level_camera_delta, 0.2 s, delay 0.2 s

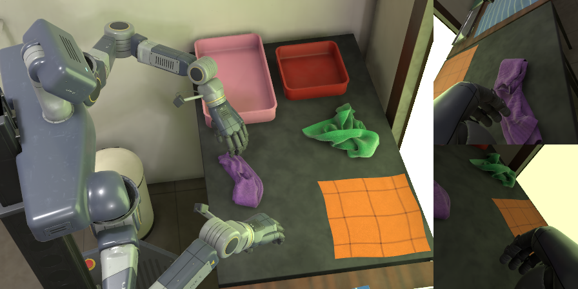R 39 1308 737, 6 100 6, 74 -9 66, 44, tips 15 17 124, 21 76 126, 4 76 126, -13 77 121, -28 79 109. L -39 1375 1094, 4 100 -6, -55 7 83, 54, tips 15 -13 124, 21 -81 125, 4 -81 125, -13 -82 122, -28 -83 109. Base. Camera 1429, -4 78 62, 100 5 0

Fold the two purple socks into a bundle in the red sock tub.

R500500499500500500500t500500500m500500500r500500500l500499500 L500502499500500500496t500496500i500504500m500504500r500504500l500503500 B500500500
